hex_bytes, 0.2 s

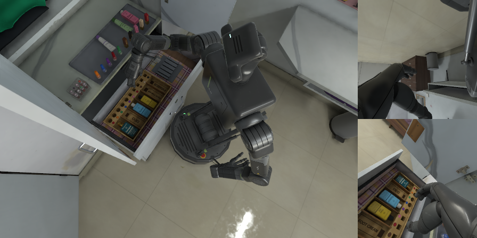R -163 976 523, -1 100 6, -49 5 -87, 62, tips 15 8 124, 24 85 125, 7 85 125, -10 40 66, -22 39 59. L 522 1270 138, 76 -34 55, -55 -80 26, 96, tips 15 12 123, 21 -106 124, 4 -106 125, -13 -107 122, -28 -104 102. Base. Camera 1815, 7 95 29, 100 -7 0

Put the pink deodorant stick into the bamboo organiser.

69661A82D8437CA8275AA800800800800800800800800800800800800800800800800800800800800800000800800800800800800800800800800800800800800800800800800
